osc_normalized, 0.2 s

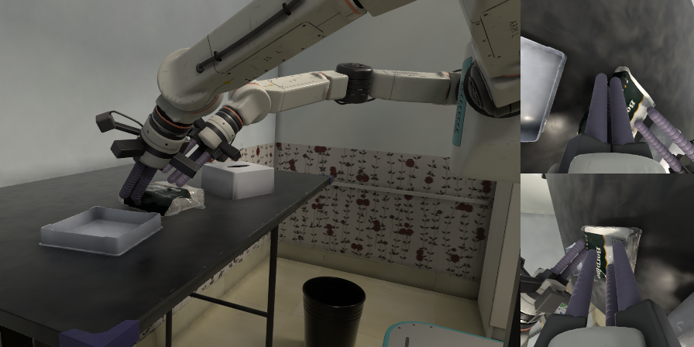R 658 423 801, 35 67 -65, 61 -69 -38, 30. L 672 526 787, 61 -10 -79, 59 -61 53, 8. Camera 191 1028 953, 40 -90 -18, -91 -42 4

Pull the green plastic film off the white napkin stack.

[0.004, 0.030, -0.006, 0.000, 0.000, 0.000, 0.48, -0.004, -0.004, -0.030, 0.000, 0.000, 0.000, 0.99]
